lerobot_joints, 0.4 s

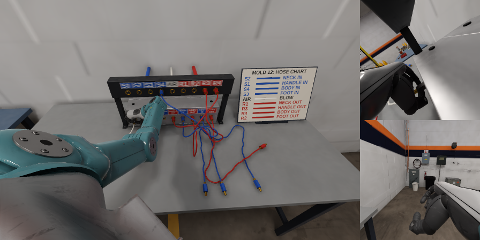R joints -36 42 38 134 20 -48 86, 393 -476 1065, 68 22 -70, 52 -82 25, 17, tips 17 24 106, 17 69 108, 6 43 74. L joints 42 16 38 48 -64 -84 103, 388 652 874, -3 31 -95, 69 -69 -24, 4, tips 16 -34 106, 18 -60 108, 6 -45 63. Torso joints 386. Base. Head 42 42. Camera 103 55 1449, 55 50 -67, 67 -74 0
{"right_j1.pos": -36.3, "right_j2.pos": 42.5, "right_j3.pos": 38.3, "right_j4.pos": 134.1, "right_j5.pos": 20.1, "right_j6.pos": -48.0, "right_j7.pos": 85.7, "right_grip.pos": 18, "right_thumb_x.pos": 16.7, "right_thumb_y.pos": 24.4, "right_thumb_z.pos": 106.4, "right_index_x.pos": 16.9, "right_index_y.pos": 69.2, "right_index_z.pos": 108.0, "right_middle_x.pos": 6.4, "right_middle_y.pos": 43.4, "right_middle_z.pos": 74.4, "left_j1.pos": 41.6, "left_j2.pos": 16.2, "left_j3.pos": 38.4, "left_j4.pos": 47.9, "left_j5.pos": -64.1, "left_j6.pos": -83.6, "left_j7.pos": 103.0, "left_grip.pos": 4, "left_thumb_x.pos": 16.4, "left_thumb_y.pos": -33.8, "left_thumb_z.pos": 106.3, "left_index_x.pos": 18.0, "left_index_y.pos": -60.0, "left_index_z.pos": 108.1, "left_middle_x.pos": 6.2, "left_middle_y.pos": -44.8, "left_middle_z.pos": 62.6, "t1.pos": 385.8, "forward.pos": 0.0, "left.pos": 0.0, "turn_left.pos": 0.0, "pan.pos": 42.1, "tilt.pos": 42.1}

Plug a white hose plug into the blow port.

{"right_j1.pos": -35.6, "right_j2.pos": 42.8, "right_j3.pos": 37.5, "right_j4.pos": 134.0, "right_j5.pos": 19.6, "right_j6.pos": -48.6, "right_j7.pos": 85.9, "right_grip.pos": 18, "right_thumb_x.pos": 16.2, "right_thumb_y.pos": 24.7, "right_thumb_z.pos": 106.6, "right_index_x.pos": 16.9, "right_index_y.pos": 69.7, "right_index_z.pos": 108.1, "right_middle_x.pos": 6.4, "right_middle_y.pos": 43.4, "right_middle_z.pos": 74.5, "left_j1.pos": 46.3, "left_j2.pos": 19.1, "left_j3.pos": 36.8, "left_j4.pos": 37.8, "left_j5.pos": -65.5, "left_j6.pos": -81.8, "left_j7.pos": 107.4, "left_grip.pos": 0, "left_thumb_x.pos": 21.2, "left_thumb_y.pos": -56.2, "left_thumb_z.pos": 91.4, "left_index_x.pos": 23.1, "left_index_y.pos": -37.5, "left_index_z.pos": 91.8, "left_middle_x.pos": 6.1, "left_middle_y.pos": -44.8, "left_middle_z.pos": 62.7, "t1.pos": 385.8, "forward.pos": 0.1, "left.pos": 0.0, "turn_left.pos": 0.0, "pan.pos": 42.1, "tilt.pos": 42.1}
